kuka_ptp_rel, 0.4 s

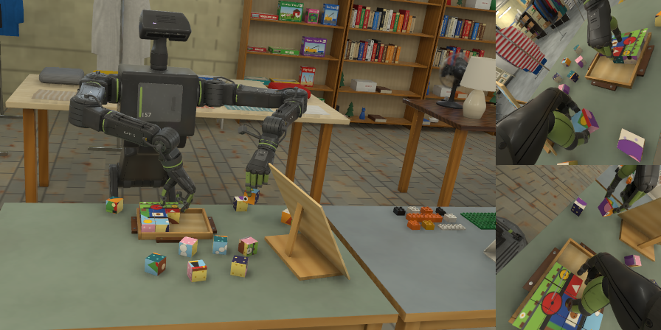R joints 89 13 -96 67 104 -69 -35, 523 -6 63, -7 -31 -95, 6 95 -31, 34, tips 15 13 125, 15 80 125, 6 44 74, -9 40 66, -22 39 59. L joints 98 62 -103 102 91 -46 2, 515 248 106, -1 0 -100, -79 61 1, 23, tips 15 -19 124, 15 -70 125, 7 -44 68, -10 -41 61, -21 -40 55. Torso joints 323. Base. Camera 2012 -311 742, -89 32 -33, 30 95 11

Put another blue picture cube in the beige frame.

R: PTP_REL {A1 -0.67, A2 10.83, A3 3.91, A4 8.81, A5 6.96, A6 -0.82, A7 7.19}
R: GRIP(33.8)
L: PTP_REL {A1 -2.11, A2 -14.81, A3 2.52, A4 -9.09, A5 15.24, A6 -2.38, A7 -23.37}
L: GRIP(8.1)
SET_torso({t1 -2.8})
